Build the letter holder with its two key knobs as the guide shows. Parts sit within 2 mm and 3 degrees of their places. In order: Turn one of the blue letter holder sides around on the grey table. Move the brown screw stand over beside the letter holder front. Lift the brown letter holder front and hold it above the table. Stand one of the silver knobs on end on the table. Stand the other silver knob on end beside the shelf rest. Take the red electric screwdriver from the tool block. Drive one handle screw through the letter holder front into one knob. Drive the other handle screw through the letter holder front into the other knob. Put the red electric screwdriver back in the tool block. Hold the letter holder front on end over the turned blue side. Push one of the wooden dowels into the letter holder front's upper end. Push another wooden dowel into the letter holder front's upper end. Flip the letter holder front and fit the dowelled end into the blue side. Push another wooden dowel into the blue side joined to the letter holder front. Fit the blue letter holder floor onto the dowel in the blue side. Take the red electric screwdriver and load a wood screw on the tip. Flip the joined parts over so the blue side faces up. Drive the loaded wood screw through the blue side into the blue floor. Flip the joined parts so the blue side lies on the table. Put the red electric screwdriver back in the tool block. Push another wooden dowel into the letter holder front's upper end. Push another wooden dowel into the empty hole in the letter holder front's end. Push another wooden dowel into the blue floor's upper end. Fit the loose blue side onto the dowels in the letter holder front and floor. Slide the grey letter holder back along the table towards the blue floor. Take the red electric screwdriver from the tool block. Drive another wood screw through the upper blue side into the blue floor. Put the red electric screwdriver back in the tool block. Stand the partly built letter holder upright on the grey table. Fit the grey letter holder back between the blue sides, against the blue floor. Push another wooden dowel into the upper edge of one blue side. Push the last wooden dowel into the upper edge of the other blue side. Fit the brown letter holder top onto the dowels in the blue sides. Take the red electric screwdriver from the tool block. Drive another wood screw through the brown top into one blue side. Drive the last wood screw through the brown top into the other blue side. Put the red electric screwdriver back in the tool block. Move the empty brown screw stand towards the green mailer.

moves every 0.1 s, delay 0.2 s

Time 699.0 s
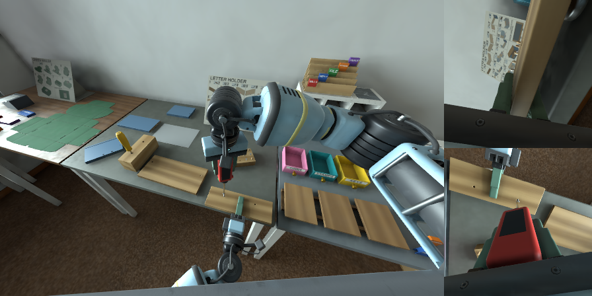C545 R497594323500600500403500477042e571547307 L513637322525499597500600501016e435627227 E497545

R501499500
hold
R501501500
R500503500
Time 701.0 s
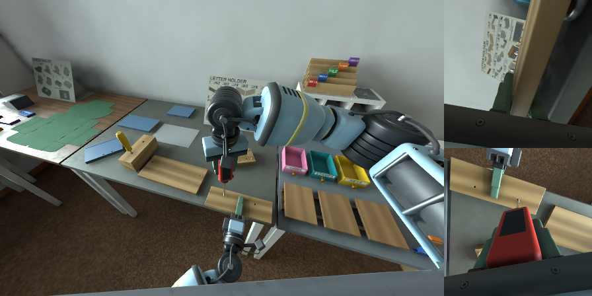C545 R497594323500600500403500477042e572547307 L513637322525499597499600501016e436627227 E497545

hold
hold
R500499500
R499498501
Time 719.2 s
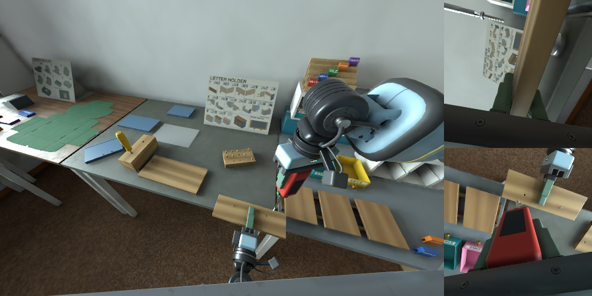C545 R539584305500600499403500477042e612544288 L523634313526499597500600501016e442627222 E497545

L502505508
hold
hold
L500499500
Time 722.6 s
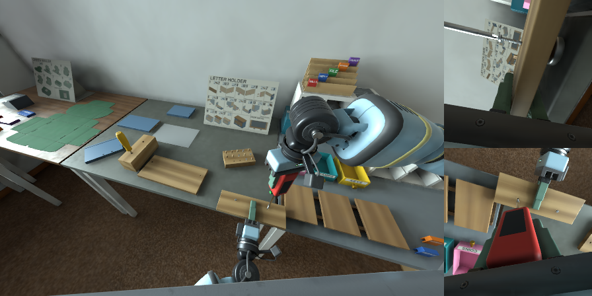C545 R537594311500600500403500477042e610549289 L524637318525499597500600501016e445626226 E497545

hold
hold
hold
hold
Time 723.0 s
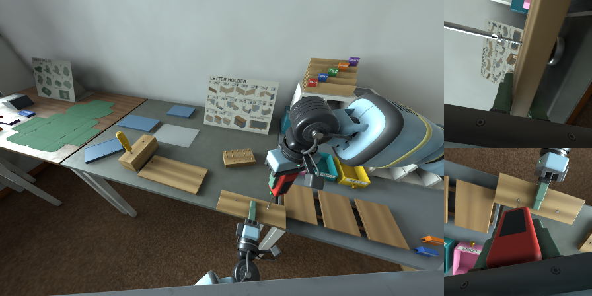C545 R537594311500600500403500477042e610549289 L524637318525499597500600501016e445626226 E497545

R499501500
R499504500
R500505499
R500505500
R500504500
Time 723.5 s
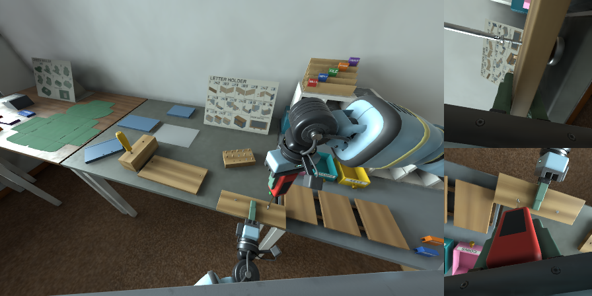C545 R537595311500600500403500477042e610549290 L524637318525499597500600501016e445626226 E497545

R500504500
R500505500
R500505500
R500505500
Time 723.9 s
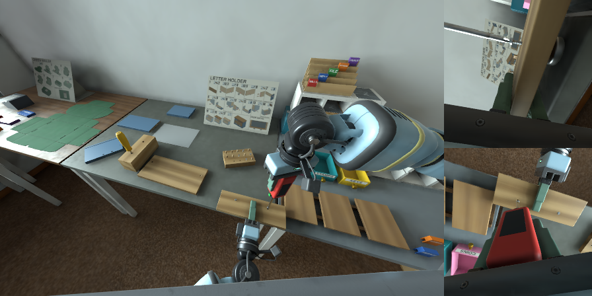C545 R537598311500600500403500477042e610551289 L524637318525499597500600501016e445626226 E497545

R500499500
hold
hold
hold
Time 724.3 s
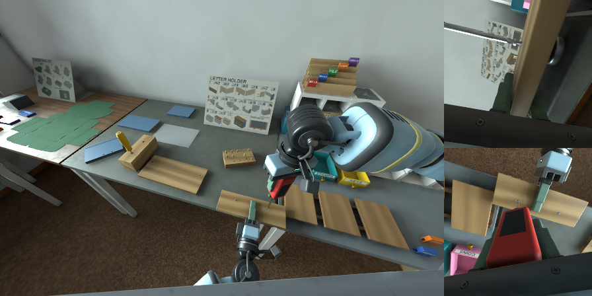C545 R537598311500600500403500477042e610551289 L524637318525499597499600501016e445626226 E497545

hold
hold
R500500499
R500502499
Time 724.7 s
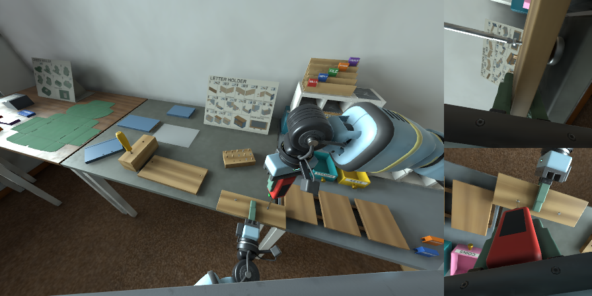C545 R537598311500600500403500477042e610551289 L524637318525499597499600501016e445626226 E497545

R500504500
R501505500
hold
hold
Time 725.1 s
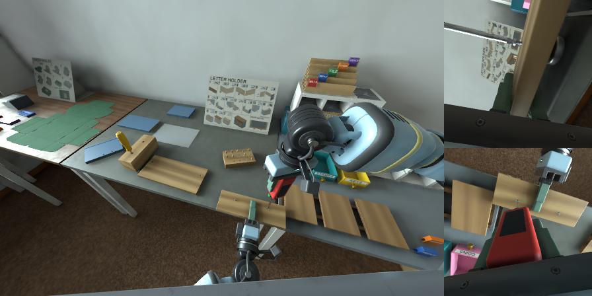C545 R537598311500600500403500477042e610551289 L524637318525499597499600501016e445626226 E497545

R500505500500500500500
hold
hold
hold
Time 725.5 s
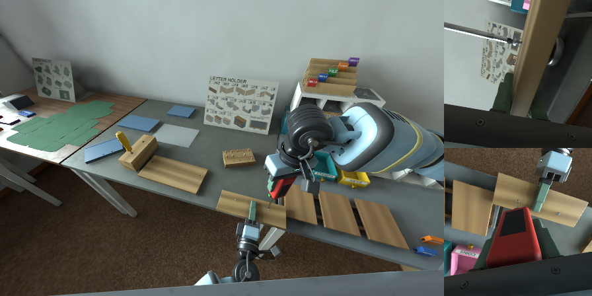C545 R537598311500600500403500477042e610551289 L525637318525499597500600501016e445626226 E497545

hold
hold
hold
R501506500
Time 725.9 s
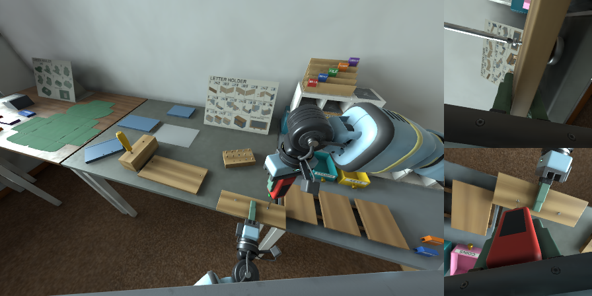C545 R537598311500600500403500477042e610551289 L524637318525499597499600501016e445626226 E497545

hold
hold
R501505501
hold
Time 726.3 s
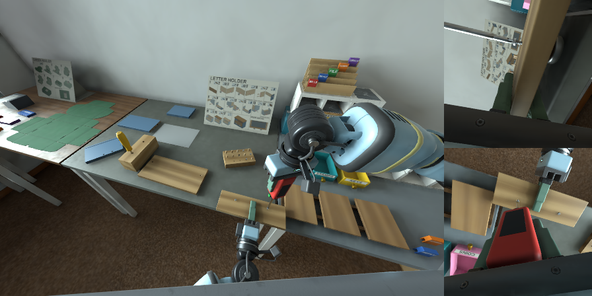C545 R537598311500600500403500477042e610551289 L524637318525499597499600501016e445626226 E497545

R500505500
hold
hold
hold
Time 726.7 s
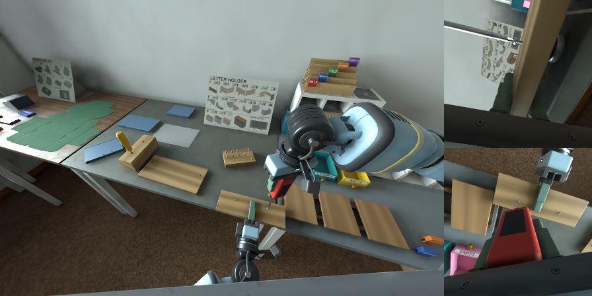C545 R537598311500600500403500477042e610551289 L524637318524499597499600501016e445626226 E497545

hold
R501502500
R501499500
R501494500
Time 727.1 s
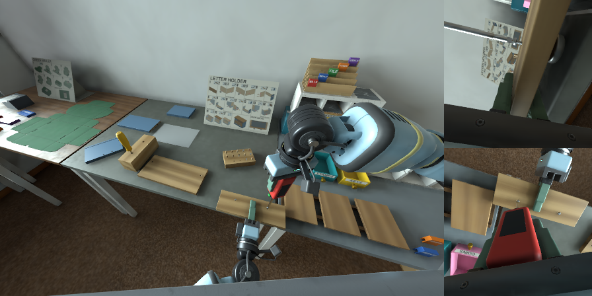C545 R537598311500600501403500477042e610551289 L524637318524499597499600501016e445626226 E497545

R500489500
R500486500
R500486500
R500486500
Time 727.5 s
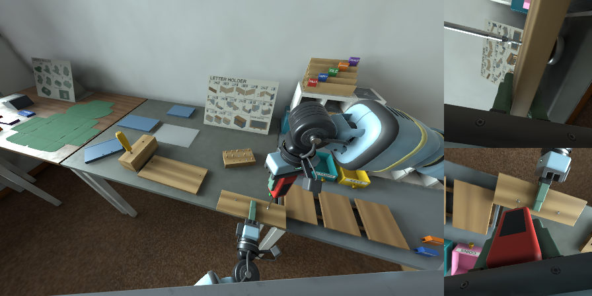C545 R537595310500600500403500477042e610549289 L524637318525499597500600501016e445626226 E497545

R500488500
R500493500
R499497500
hold
